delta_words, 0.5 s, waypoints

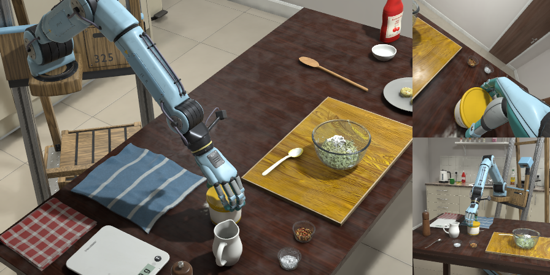R -16 1225 1335, 1 100 2, 71 1 -71, 94, tips 14 -8 124, 21 100 125, 4 101 126, -13 95 122, -28 96 107. Camera 2070, -3 61 79, 100 5 0

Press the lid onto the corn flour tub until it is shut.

R down 12 tipaway 0 open 2t500499500i500502500m500502500r500503500l500502499
